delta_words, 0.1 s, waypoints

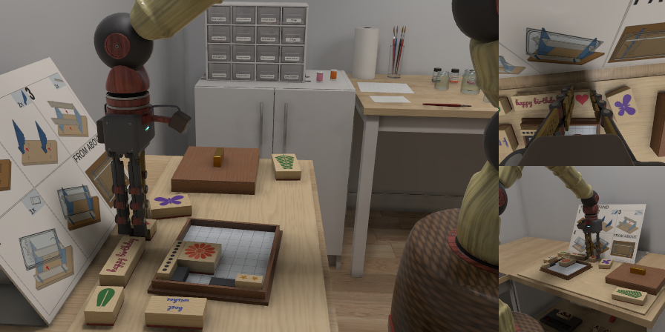R -179 374 739, 0 100 0, 11 0 99, 34. Camera 1216, 0 36 93, 100 -1 0

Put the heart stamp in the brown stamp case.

R up 2 near 1 tipaway 0 close 9
